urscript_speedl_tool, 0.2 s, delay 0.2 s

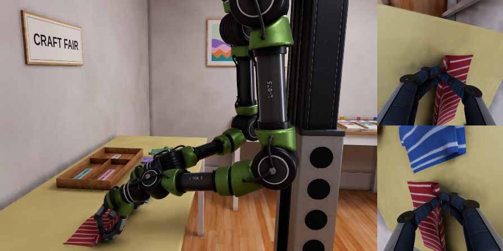R -213 494 1079, -43 90 9, 88 44 -17, 0, tips 0 -9 145, 12 6 147, -12 8 147. L -253 494 873, -44 90 8, -89 -44 13, 0, tips 0 8 146, 12 -8 147, -12 -6 147. Base. Camera 1326, 0 18 98, 100 -1 0

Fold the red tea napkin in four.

speedl(in_tool([-0.002, -0.001, -0.001, 0.00, 0.00, 0.00]), a=5) # right
rq_move(255) # right
set_thumb([0.000, 0.000, 0.000]) # right
set_index([0.000, 0.000, 0.000]) # right
set_middle([0.000, 0.000, 0.000]) # right
speedl(in_tool([0.000, 0.000, 0.000, 0.00, 0.00, 0.00]), a=5) # left
rq_move(255) # left
set_thumb([0.000, 0.000, 0.000]) # left
set_index([0.000, 0.000, 0.000]) # left
set_middle([0.000, 0.000, 0.000]) # left
set_base([0.000, 0.000, 0.00])
